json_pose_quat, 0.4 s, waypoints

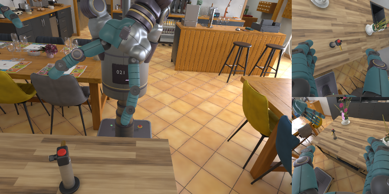R 536 -515 443, 73 50 -47, 50 -86 -14, 202, tips 0 -119 232, 37 116 235, 0 116 235, -37 116 235. L 834 -36 348, 41 -49 -77, -19 -87 46, 202, tips 0 120 232, 37 -117 235, 0 -116 235, -37 -117 235. Camera 1303 85 626, -86 6 -51, 2 100 7
{"right": {"position": [0.536, -0.515, 0.443], "rotation": [0.189, -0.836, -0.190, -0.478], "gripper": 0.202, "thumb": [0.000, -0.119, 0.232], "index": [0.037, 0.116, 0.235], "middle": [0.000, 0.116, 0.235], "ring": [-0.037, 0.116, 0.235]}, "left": {"position": [0.834, -0.036, 0.348], "rotation": [0.253, 0.939, -0.040, 0.230], "gripper": 0.202, "thumb": [0.000, 0.120, 0.232], "index": [0.037, -0.117, 0.235], "middle": [0.000, -0.116, 0.235], "ring": [-0.037, -0.117, 0.235]}}

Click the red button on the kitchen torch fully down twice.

{"done": true}
